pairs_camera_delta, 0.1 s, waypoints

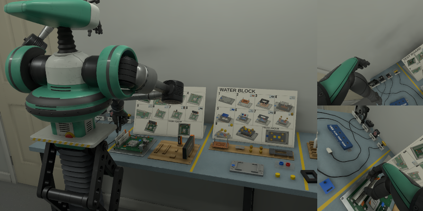R -224 132 1573, 2 98 18, 1 -18 98, 22, tips 15 28 125, 23 65 125, 6 65 125, -10 40 66, -22 39 59. L -353 -404 1598, 5 94 34, -33 33 -88, 96, tips 15 12 123, 21 -106 124, 4 -106 125, -13 -107 122, -28 -104 102. Base. Camera 735, -5 -94 -33

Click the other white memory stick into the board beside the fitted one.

R: position x=-1 y=+2 z=-1 rotation rx=-1.6 ry=+12.0 rz=+3.7 grip=+1 thumb thumb_x=+0 thumb_y=+0 thumb_z=+0 index index_x=+0 index_y=+1 index_z=+0 middle middle_x=+0 middle_y=+0 middle_z=+0 ring ring_x=+0 ring_y=+0 ring_z=-1 little little_x=+1 little_y=+0 little_z=+0 | L: position x=+0 y=+1 z=+0 rotation rx=-0.2 ry=+0.0 rz=+0.0 | base forward=+0 left=+0 turn_left=+0.0
